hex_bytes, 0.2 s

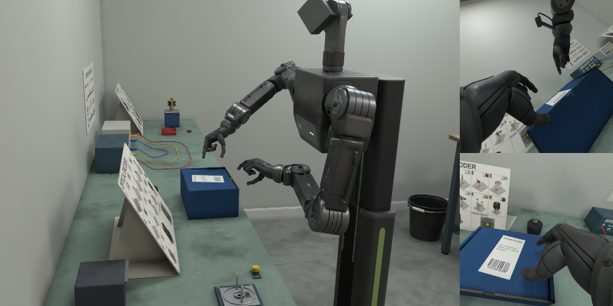R -55 485 1731, -1 85 -53, -100 1 4, 37, tips 15 6 103, 10 75 107, 6 37 62, -8 33 55, -18 33 50. L 62 519 1598, -77 58 27, 55 81 -21, 33, tips 13 -8 104, 13 -70 105, 6 -37 62, -8 -34 56, -18 -33 50. Base. Camera 655, 1 26 96, 100 -2 0

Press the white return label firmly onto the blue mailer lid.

6DA8B268E8008008008A28008008008008008008008008008008008008008008006417697767ED7977B9985800800800800800800800800800800800800800800800800800800
